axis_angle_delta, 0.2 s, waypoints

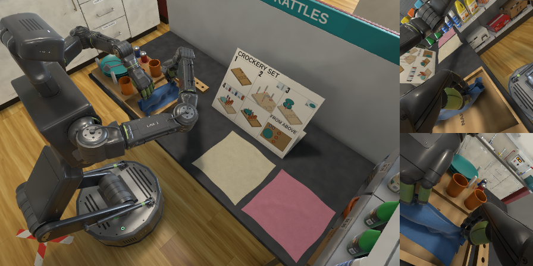R 508 46 875, -1 -1 -100, -6 100 0, 0, tips 15 41 124, 21 54 126, 4 52 124, -13 48 122, -28 49 109. L 346 40 876, 0 0 -100, -8 100 0, 0, tips 16 -44 124, 21 -63 125, 4 -54 126, -13 -53 122, -28 -55 109. Base. Camera 21 -759 1753, 37 44 -82, 76 -65 0

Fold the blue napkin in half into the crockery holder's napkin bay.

right position: -0.1 1.2 -1.2; rotation: 0.50 0.22 -0.84 1.0; gripper: 0.0; thumb: 0.1 0.8 -0.3; index: 0.0 -0.7 -0.3; middle: 0.0 0.0 0.0; ring: 0.0 0.2 0.0; little: 0.0 0.0 0.0
left position: -0.1 1.2 -1.2; rotation: 0.56 0.46 -0.69 0.7; gripper: 0.1; thumb: 0.1 -0.9 -0.3; index: 0.0 0.3 -0.1; middle: 0.0 0.5 -0.2; ring: 0.0 0.0 0.0; little: 0.0 0.0 0.0
base: 0.0 0.0 0.0
